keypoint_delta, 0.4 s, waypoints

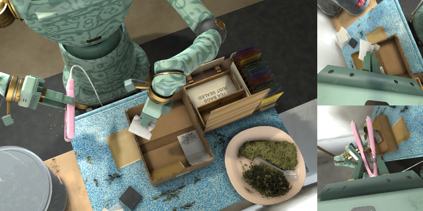R -269 865 323, 89 44 -13, -45 89 -2, 35. L -57 943 293, -35 88 -32, 24 41 88, 2. Base. Camera 1147, -2 94 34, 100 2 0

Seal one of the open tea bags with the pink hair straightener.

R500500500498503500502495500 L478521494557520545571530531 B500500500
